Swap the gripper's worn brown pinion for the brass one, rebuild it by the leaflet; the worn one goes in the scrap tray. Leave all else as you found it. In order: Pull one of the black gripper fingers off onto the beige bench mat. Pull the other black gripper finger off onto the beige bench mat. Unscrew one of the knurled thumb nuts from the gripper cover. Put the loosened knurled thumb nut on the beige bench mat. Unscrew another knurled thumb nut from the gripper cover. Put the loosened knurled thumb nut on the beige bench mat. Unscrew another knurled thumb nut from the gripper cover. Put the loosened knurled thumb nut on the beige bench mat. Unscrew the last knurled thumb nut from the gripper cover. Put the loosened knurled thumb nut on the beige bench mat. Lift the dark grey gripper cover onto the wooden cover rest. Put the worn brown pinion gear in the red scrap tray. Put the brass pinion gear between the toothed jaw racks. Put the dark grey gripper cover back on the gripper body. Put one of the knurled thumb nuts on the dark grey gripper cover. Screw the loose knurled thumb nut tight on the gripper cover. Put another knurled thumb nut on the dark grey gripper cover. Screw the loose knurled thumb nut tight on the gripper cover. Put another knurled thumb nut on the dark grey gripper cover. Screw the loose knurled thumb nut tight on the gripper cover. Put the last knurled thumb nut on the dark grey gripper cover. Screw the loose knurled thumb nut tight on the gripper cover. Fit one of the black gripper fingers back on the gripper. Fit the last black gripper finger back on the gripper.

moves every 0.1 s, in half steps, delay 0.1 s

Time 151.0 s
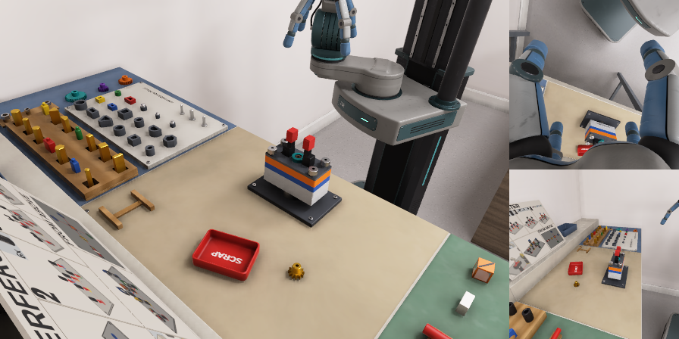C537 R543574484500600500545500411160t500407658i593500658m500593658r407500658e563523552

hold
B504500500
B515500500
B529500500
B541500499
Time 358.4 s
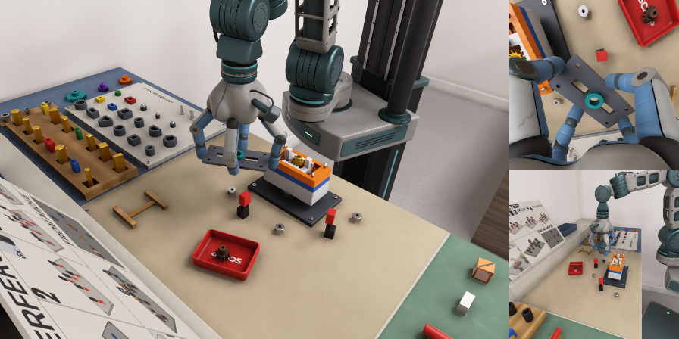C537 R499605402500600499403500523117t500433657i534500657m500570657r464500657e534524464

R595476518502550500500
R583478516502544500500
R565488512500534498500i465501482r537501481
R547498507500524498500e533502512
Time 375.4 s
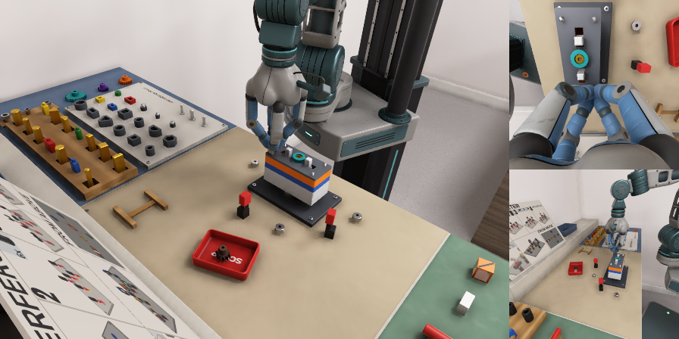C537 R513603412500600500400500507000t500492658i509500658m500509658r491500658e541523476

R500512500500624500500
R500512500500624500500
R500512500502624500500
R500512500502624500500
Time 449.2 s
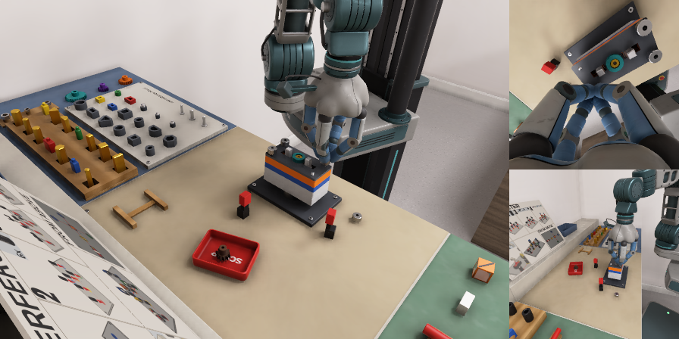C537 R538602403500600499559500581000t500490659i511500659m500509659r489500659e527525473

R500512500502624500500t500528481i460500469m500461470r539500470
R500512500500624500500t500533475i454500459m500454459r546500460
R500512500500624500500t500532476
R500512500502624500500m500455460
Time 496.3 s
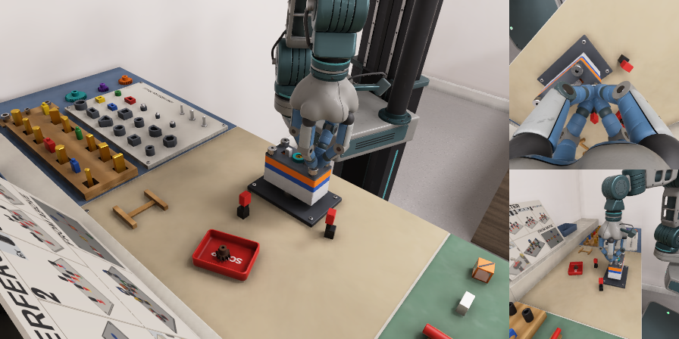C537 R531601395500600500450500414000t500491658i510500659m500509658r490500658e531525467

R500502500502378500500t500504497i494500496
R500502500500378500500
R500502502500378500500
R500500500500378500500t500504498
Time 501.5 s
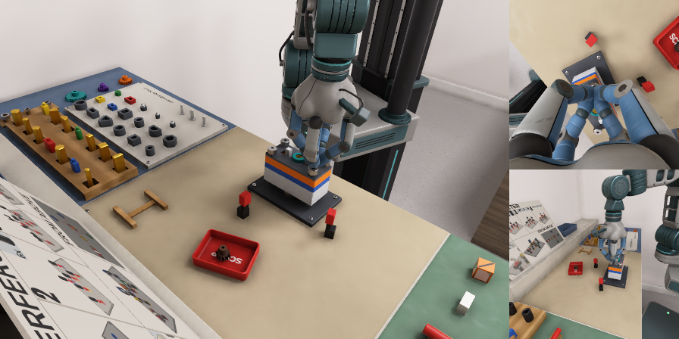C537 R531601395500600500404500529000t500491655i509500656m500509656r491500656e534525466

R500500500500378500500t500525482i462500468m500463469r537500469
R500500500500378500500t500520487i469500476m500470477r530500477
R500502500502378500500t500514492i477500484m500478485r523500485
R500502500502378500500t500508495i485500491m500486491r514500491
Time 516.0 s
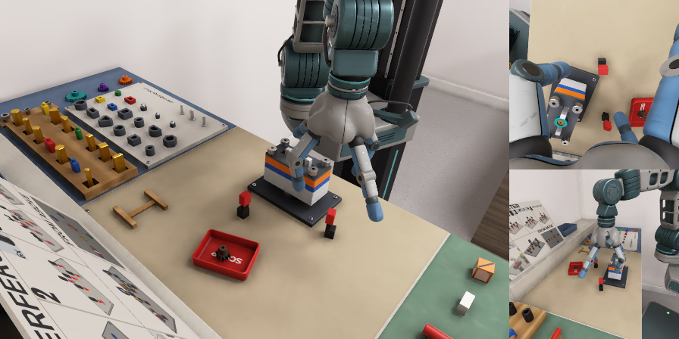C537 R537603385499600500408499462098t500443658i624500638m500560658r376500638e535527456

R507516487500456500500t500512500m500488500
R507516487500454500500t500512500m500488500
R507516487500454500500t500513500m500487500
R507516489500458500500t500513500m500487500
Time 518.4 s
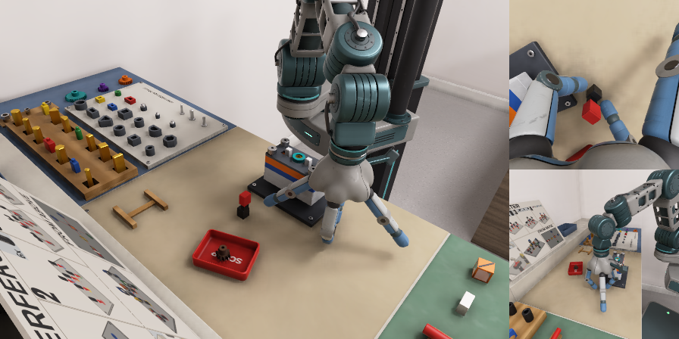C537 R540629378500600500462500408033t500474657i624500638m500526657r376500638e535534444

hold
Rt500505500m500495500
hold
Rt500505500m500495500
Rt500505500m500495500
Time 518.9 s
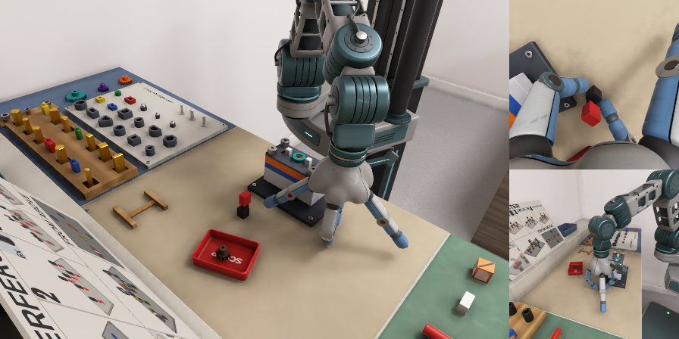C537 R540629378500600500462500408029t500476657i624500638m500524658r376500638e535534444

Rt500505500m500495500
Rt500505500m500495500
Rt500505500m500495500
Rt500501499m500499499
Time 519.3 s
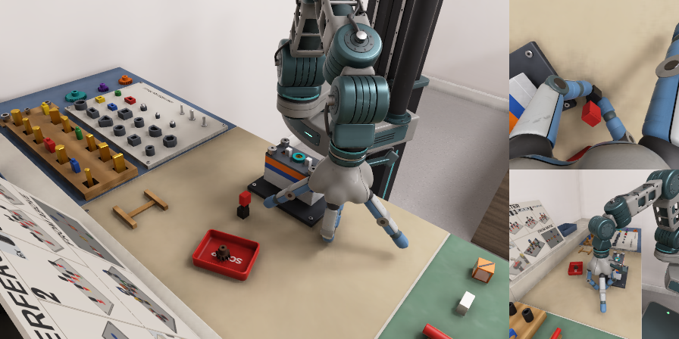C537 R540629378500600500462500408016t500483658i624500638m500518658r376500638e535534444

Rt500505497i499500501m500491495r502500502
Rt500510494i496500504m500483490r505500505
Rt500513493i493500506m500479488r507500506
Ri493500506r507500506
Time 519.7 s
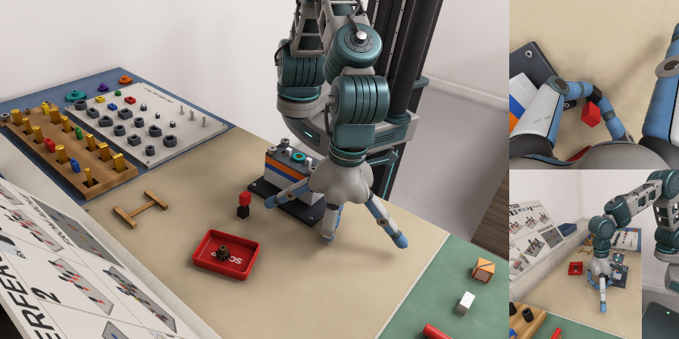C537 R540629378500600500462500408013t500484657i622500640m500516657r377500640e535534444

Ri493500505r507500505
Ri493500505r507500505
Ri493500505r507500505
R500498500i493500505r507500505
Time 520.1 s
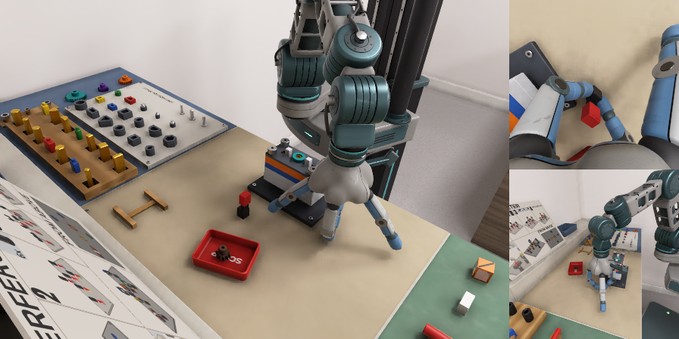C537 R540629378500600500462500408012t500485656i614500647m500516657r386500647e535534444

R500482500i493500505r507500505
R500462500500504500500
R500442502500510500500i498500501
R500434502500514500500i502500498r499500499
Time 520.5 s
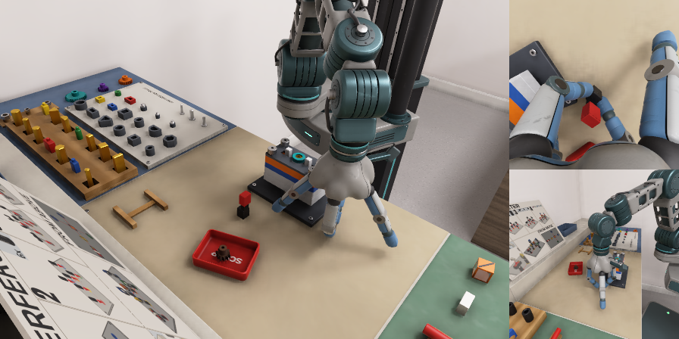C537 R540625378500600500461500408012t500485656i606500652m500516657r394500652e535533446

R498436506500514500500
R497442510502512500500i498500501
R493448515502510500500i494500503r502500501
R491454519500510500500r504500502
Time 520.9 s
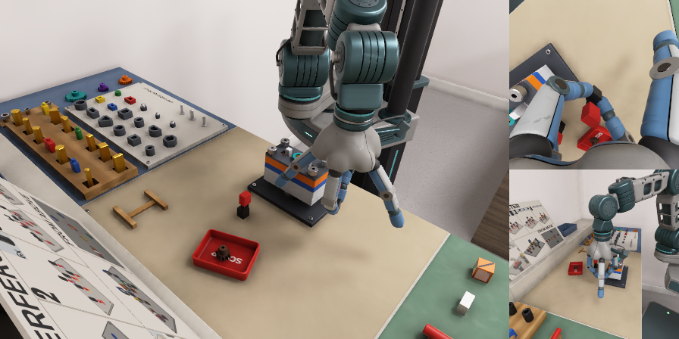C537 R540612380500600500452500412012t500485656i607500651m500516657r393500651e535530450

R488460527500512500500i495500502r504500502
R486466533500512500500i495500502r504500502
R485470539502510500500r504500502
R483474545502512500500
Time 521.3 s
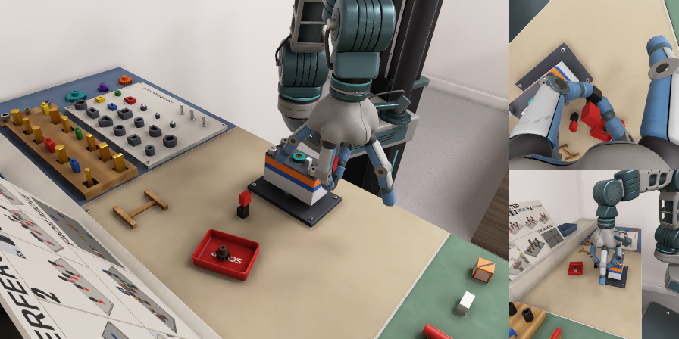C537 R538604384500600499446499416012t500485656i600500654m500516657r397500653e534528457

R478476556500514500500r503500502
R472478564500516500500e478488564
R474486560502514500500e480492557
R479496548502510500500r499500499e485494543
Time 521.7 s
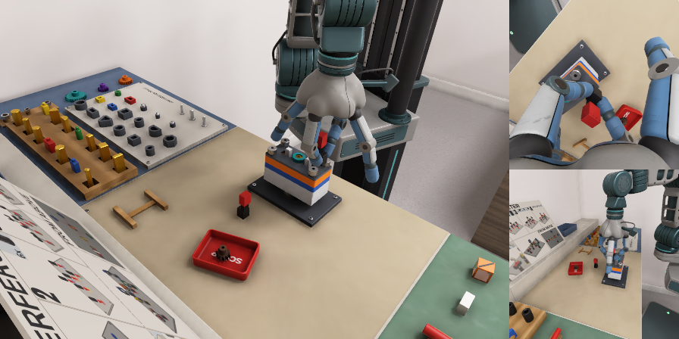C537 R533598396500600499437499423012t500485656i598500655m500516657r401500656e531525469

R490508527502506500500
R495516512
R498514504r502500501
hold
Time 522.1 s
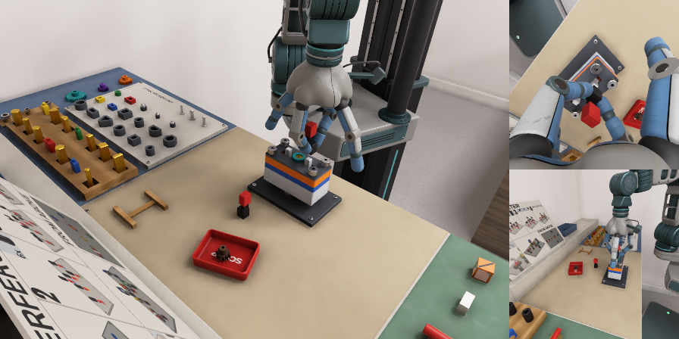C537 R530599403500600500433500426012t500485656i598500655m500516657r400500655e529524475

R500500500
hold
hold
hold
R502504498500502500500
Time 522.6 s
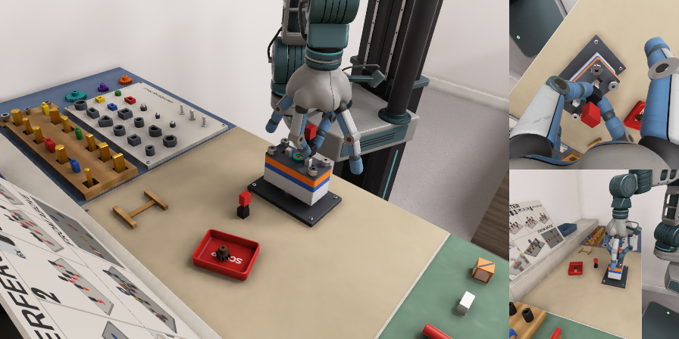C537 R530600403500600500433500426012t500485656i598500655m500516657r402500656e529524475

R502508498
R502510498
R500510500
R500510500
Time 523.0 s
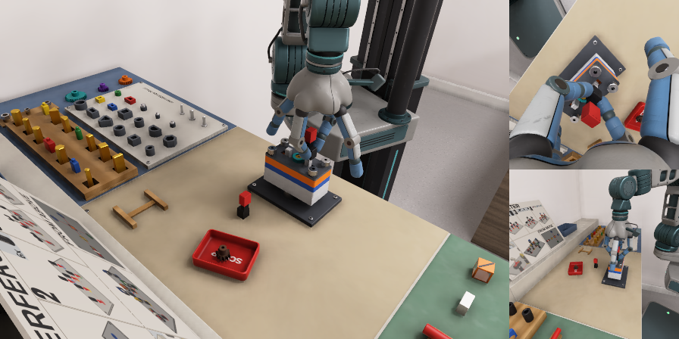C537 R530601403500600500432500427012t500485656i598500655m500516657r402500656e529524474

R500510500
R500510500
R500510500
R500512500
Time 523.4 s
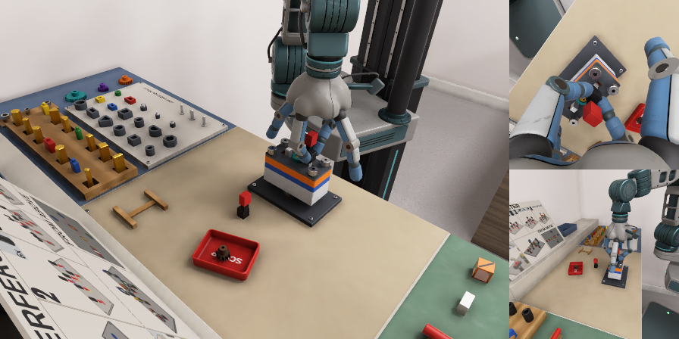C537 R530603403500600500432500427012t500485656i598500655m500516657r402500656e529524473

R500508500
R500504502
hold
hold
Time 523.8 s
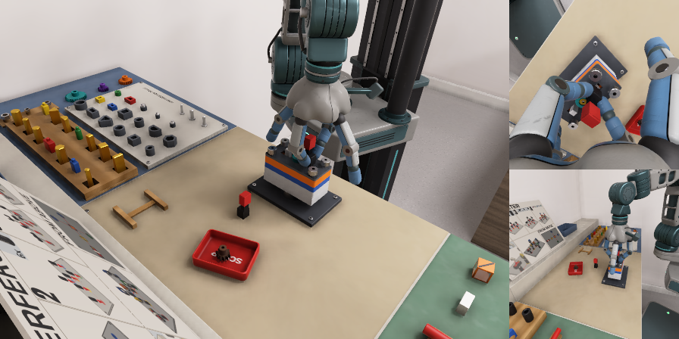C537 R530605403500600500432500426012t500485656i598500655m500516657r402500656e529524473

R498504500t500515492i501500500m500476486r499500499
R500506500t500524485i502500499m500464474r498500499
R500508500t500527482i501500500m500460468r499500499
R500510500t500527481
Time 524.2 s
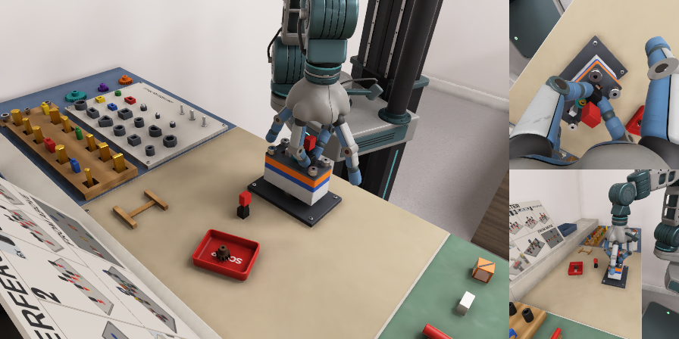C537 R530606403500600500432500427011t500485656i599500655m500515656r401500655e529524473

R500512500i499500501r501500500
R500514500t500526482i498500501m500460467
R500516500
hold
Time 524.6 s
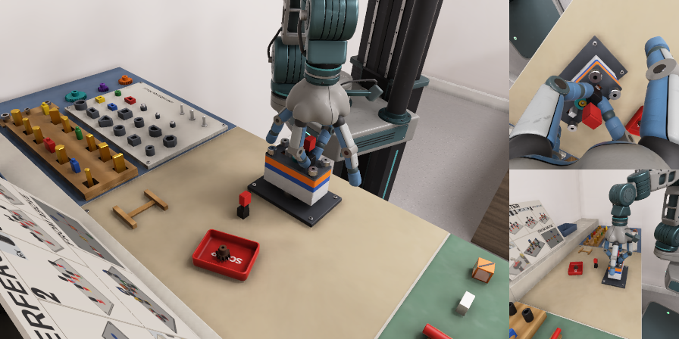C537 R530606403500600500432500427010t500486655i598500656m500515656r402500655e529524473

R500508500
R500500500
R500494500
R500492500
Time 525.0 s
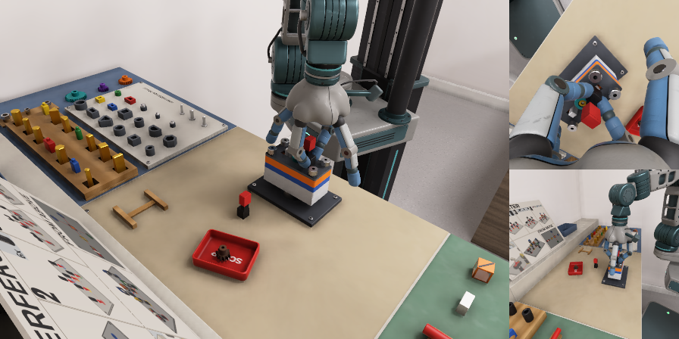C537 R530606403500600500432500427010t500485655i597500656m500515656r402500655e529524473

R500492502
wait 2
R500496502
R500500502t500520488m500468477
Rt500507497m500488494
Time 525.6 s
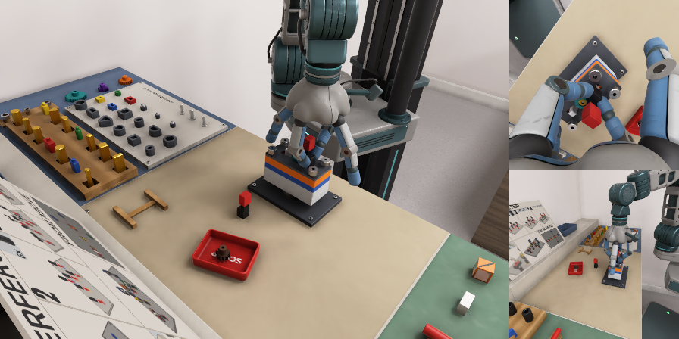C537 R530606403500600500432500426010t500486655i597500656m500515656r402500655e529524473

Rt500499500m500501500
R500500500t500497500m500503500
Rt500495499m500505499
Rt500491500i513500493m500509500r488500494
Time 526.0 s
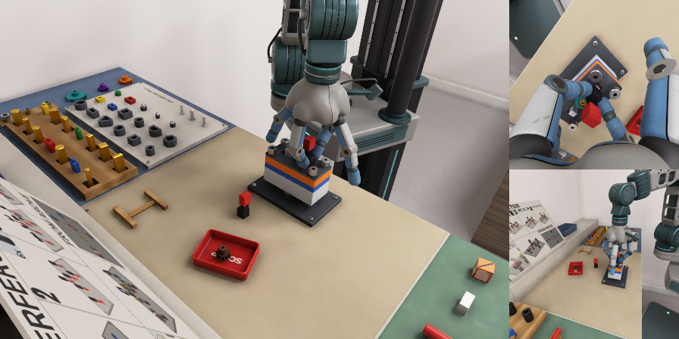C537 R530606403500600500432500426016t500483656i597500656m500518657r402500655e529524473

Rt500492501i515500491r482500489
Ri515500491r485500491
R500496500t500498501i514500490r487500490
R500482500i512500491r491500493
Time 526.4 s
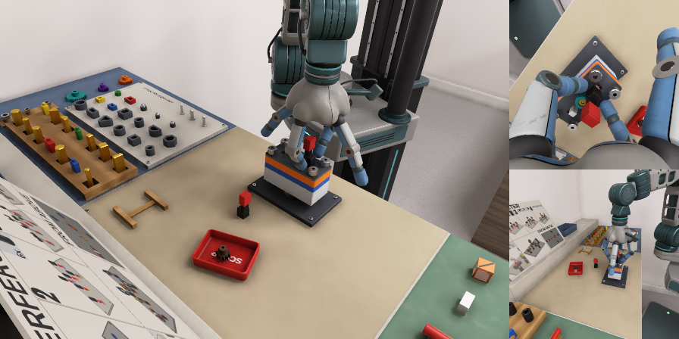C537 R530606403500600500432500426032t500474657i611500649m500526657r388500647e529524473

R500464500i509500492r493500494
R500444500r494500496
R500432500r497500498
R498436500500500500500r498500498
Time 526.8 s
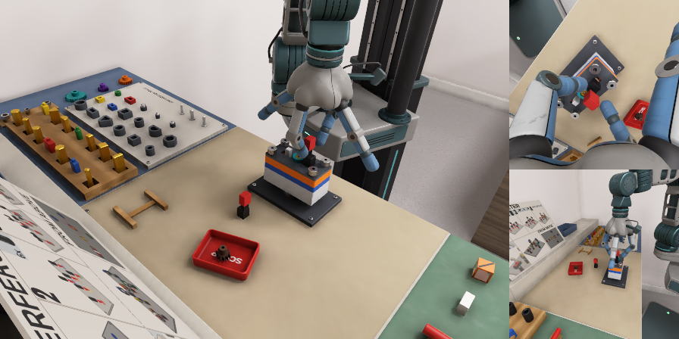C537 R530597403500600500432500427034t500474657i623500639m500526657r377500639e529524474

R496448498i501500499
R486466495
R475480492
R463498486
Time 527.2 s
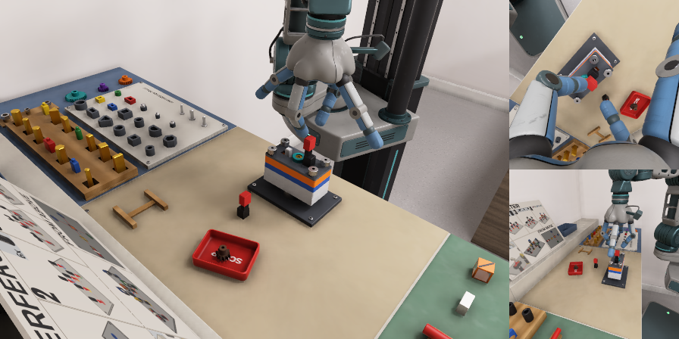C537 R528587402500600500432500426034t500474657i624500638m500526657r376500638e529524475

R455512483
R444530478
R432540474
R428548473
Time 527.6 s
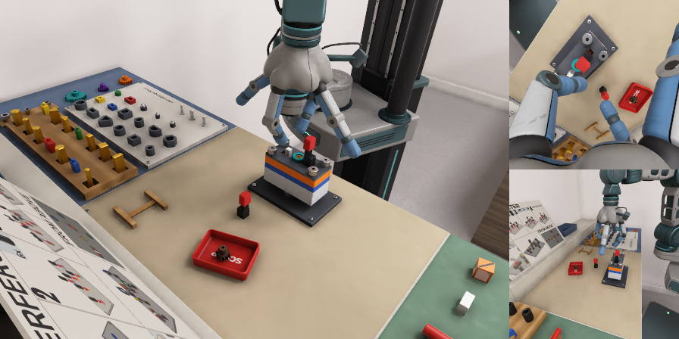C537 R518590398500600500432500427034t500474657i624500638m500526657r376500638e527525470

R430550475
R440548478
R451548481
R463548484
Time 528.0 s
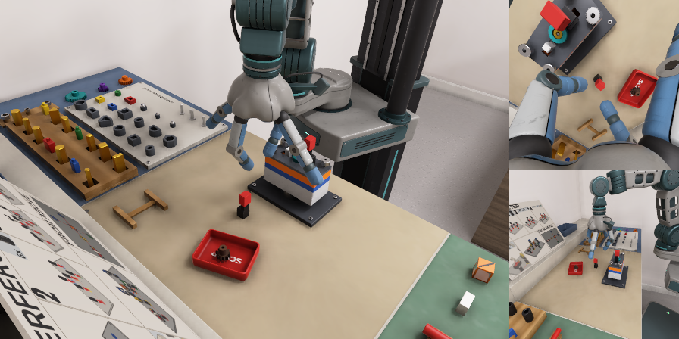C537 R504601393500600501432501426034t500474657i624500638m500527657r376500638e521527463

R473548490
R486546495
R492540499
R498524498
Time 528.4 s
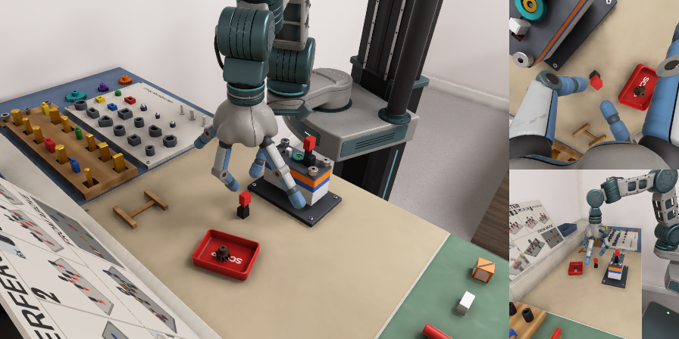C537 R499611391500600500432500427034t500474657i624500638m500527657r376500638e518530459

hold
hold
hold
R500518500500498500500
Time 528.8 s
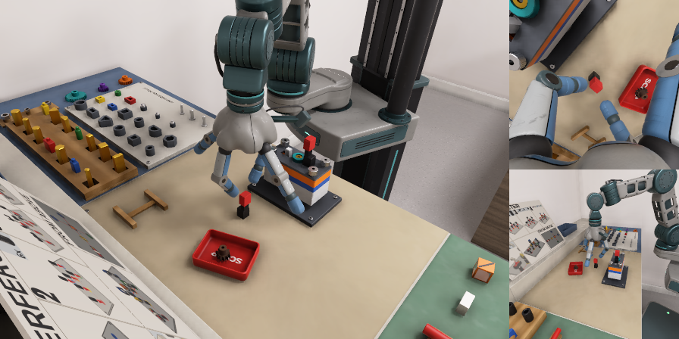C537 R499613391500600500432500427034t500474657i624500638m500527657r376500638e518530458

R500540500
R500556500
R500560500
R500552502
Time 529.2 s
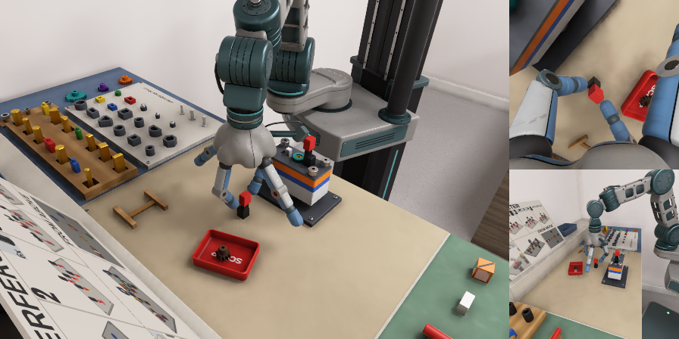C537 R499622391500600500433500426034t500474657i624500638m500527657r376500638e517531456

R500538502
R500520500
hold
hold
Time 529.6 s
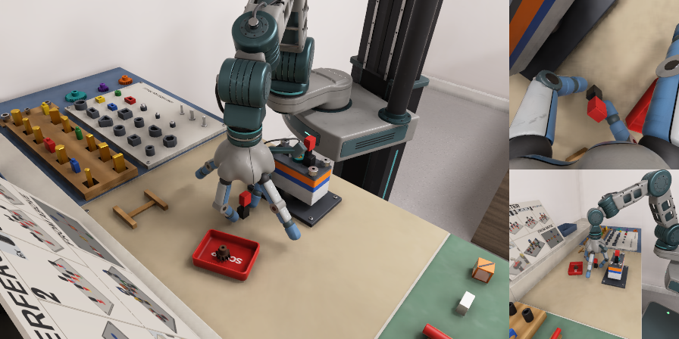C537 R499629391500600500433500426034t500474657i624500638m500527657r376500638e516533454

Rt500504500m500496500
hold
Rt500504500
Rt500504500m500496500
Rt500504500m500496500
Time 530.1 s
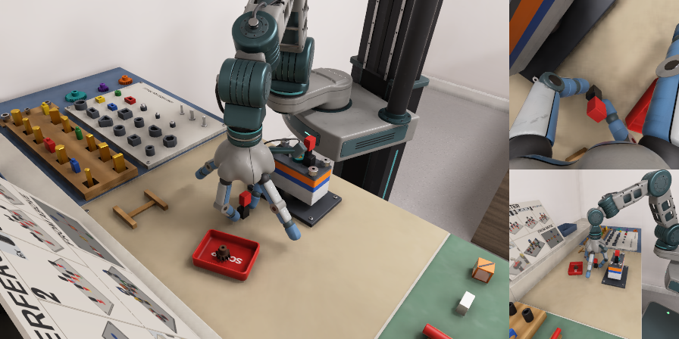C537 R499629391500600500433500426027t500477657i624500638m500523657r376500638e516533454

Rt500504500m500496500
Rt500504500m500496500
Rt500504500m500496500
Rt500504500m500496500
